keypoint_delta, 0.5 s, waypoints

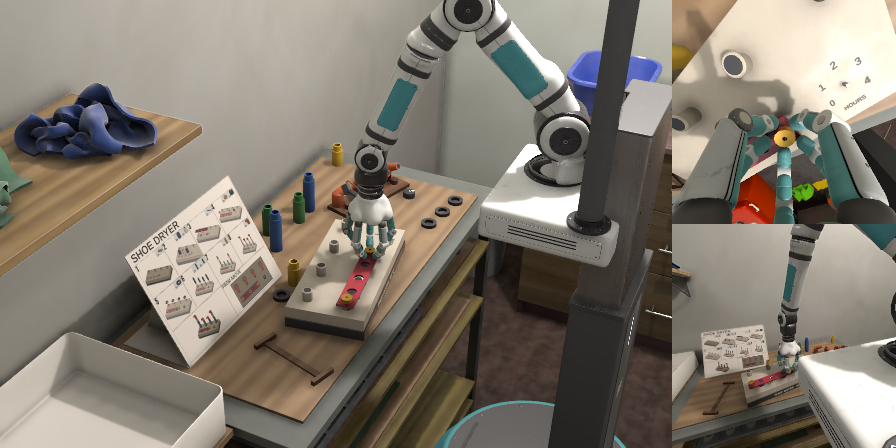R 80 1270 1922, 0 100 -2, 94 -1 -34, 33, tips 0 -24 147, 23 -8 147, 15 20 146, -14 20 147, -24 -8 146. Base. Camera 1370, 0 53 85, 100 0 0

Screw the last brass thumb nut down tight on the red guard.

R500500500519500507479500494t500508500i491503499m496494500r504493500l506503500 B500500500
